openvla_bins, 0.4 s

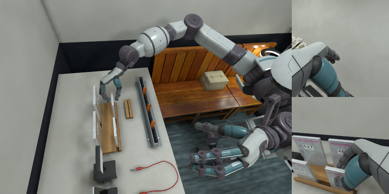R -186 6 846, 5 94 33, -98 12 -18, 23, tips 21 35 153, 30 79 155, 6 79 155. L 142 119 411, -93 -2 38, 35 -40 85, 119, tips 21 14 152, 30 -130 154, 6 -130 154. Base. Camera 848, 8 -60 -80

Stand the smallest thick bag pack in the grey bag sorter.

128 131 132 128 128 128 23 128 132 128 128 123 128 128 123 128 128 128 128 128 128 128 255 128 128 128 128 128 128 128 128 128 128 128 128
